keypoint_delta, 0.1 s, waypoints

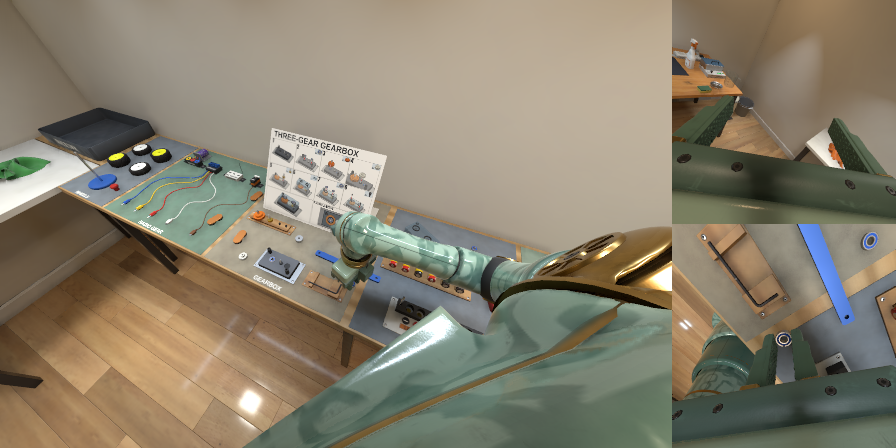R 44 554 285, -1 100 0, 71 1 70, 18. L -637 30 -252, -97 7 -22, -23 -29 93, 110. Base. Head -31 48. Camera 640, 0 75 66, 100 0 0

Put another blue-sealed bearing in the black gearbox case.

R463479509512500513489499486 L501501500500499499499499499 B500500500 E501500
